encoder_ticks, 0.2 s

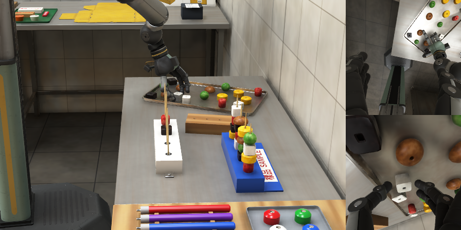R joints 64 48 -102 104 -54 -47 90, 500 -272 29, 37 -15 -92, 66 74 14, 42, tips 0 -31 145, 23 106 126, 0 29 147, -23 33 146. L joints 126 1 -109 92 -71 35 -89, 483 -55 404, 0 0 -100, 0 -100 0, 126, tips 0 76 145, 23 -74 147, 0 -74 147, -23 -74 147. Torso joints 848. Base. Camera 111 -2166 717, 18 91 -37, 98 -19 0
2777,2598,883,3237,1439,1516,3074,42,0,-31,145,23,106,126,0,29,147,-23,33,146,3483,2061,809,3094,1245,2451,1033,126,0,76,145,23,-74,147,0,-74,147,-23,-74,147,848,0,0,2048

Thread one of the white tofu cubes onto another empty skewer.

2777,2597,884,3235,1439,1519,3072,43,0,-31,144,23,106,126,0,30,147,-23,33,147,3483,2061,808,3094,1245,2451,1033,126,0,76,145,23,-74,147,0,-74,147,-23,-74,147,848,0,0,2048
